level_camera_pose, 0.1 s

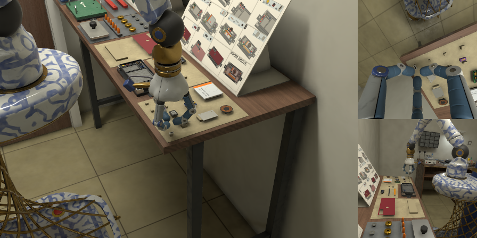R -31 600 785, 0 100 0, 47 0 88, 13, tips 0 -15 133, 12 7 133, -13 7 133. Base. Camera 1436, -1 60 80, 100 2 0
R492650446500600500547500588013t500500500i500500500m500500500 B500500500

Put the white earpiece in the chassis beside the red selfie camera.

R493653444500600499551501586014t500500501
